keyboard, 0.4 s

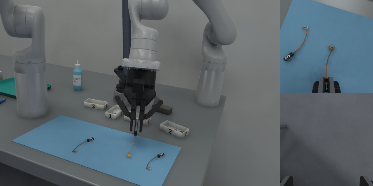R -419 123 263, 0 100 0, -95 0 -31, 85. L 12 283 578, -3 95 -31, -100 -1 8, 5. Camera 344, 2 32 95, 100 -7 0

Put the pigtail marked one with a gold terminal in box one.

L> a6 r38 w14 i1 e15 l1 x5
